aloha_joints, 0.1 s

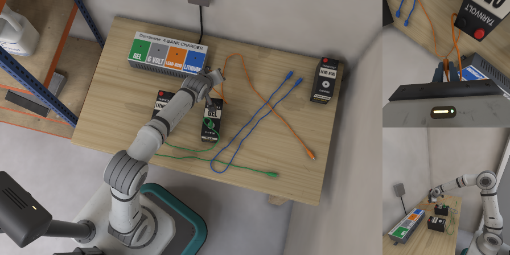R joints -7 14 106 -3 22 -50, 668 68 149, 61 5 -79, -69 53 -50, 14. Torso joints 369. Base. Camera 188 -281 1538, 19 21 -96, 61 -79 -6
[-0.119, 0.248, 1.848, -0.053, 0.383, -0.870, 0.12, 0.369, 0.000, 0.000, 0.000]

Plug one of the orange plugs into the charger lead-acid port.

[-0.159, 0.270, 1.812, 0.310, 0.398, -1.082, 0.00, 0.369, 0.000, 0.000, 0.000]
